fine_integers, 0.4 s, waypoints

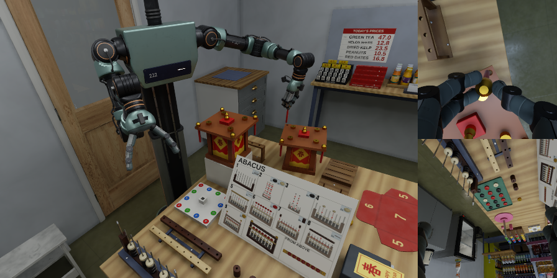R 541 -237 398, 56 0 -83, 0 100 0, 126, tips 0 -75 146, 12 74 147, -12 74 147. L 365 538 295, -20 -5 -98, -11 99 -3, 11, tips 0 13 145, 12 -14 146, -12 -16 147. Base. Camera 1142 -350 795, -76 39 -52, 50 86 -8
54102,-23747,39812,9,25422,-30,12610,0,-7491,14557,1151,7366,14673,-1152,7366,14673,36494,53804,29469,1615,-29342,647,1109,0,1322,14525,1151,-1406,14630,-1151,-1587,14675,0,0,0

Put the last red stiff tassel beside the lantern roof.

54083,-23788,39816,12,25422,-29,12610,0,-7487,14559,1152,7360,14675,-1152,7360,14675,36625,54351,28983,1590,-29446,517,0,0,197,14041,1152,-562,14324,-1152,-550,14286,-3,-5,4
